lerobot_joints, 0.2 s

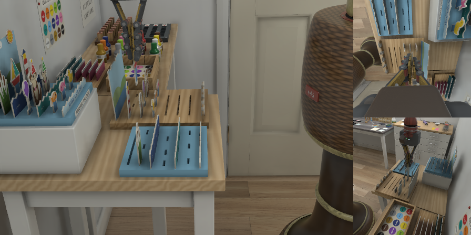R joints 1 25 25 82 -1 48 -72, 658 -11 969, -1 -1 -100, 95 -31 -1, 1. Torso joints 250. Camera 808 943 1261, -22 -87 -43, -96 26 -4
{"j1.pos": 0.9, "j2.pos": 24.5, "j3.pos": 25.4, "j4.pos": 82.3, "j5.pos": -0.7, "j6.pos": 48.1, "j7.pos": -72.2, "grip.pos": 1, "t1.pos": 250.0}

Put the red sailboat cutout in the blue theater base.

{"j1.pos": -4.3, "j2.pos": 26.0, "j3.pos": 25.2, "j4.pos": 80.9, "j5.pos": 0.0, "j6.pos": 48.0, "j7.pos": -67.4, "grip.pos": 0, "t1.pos": 250.0}
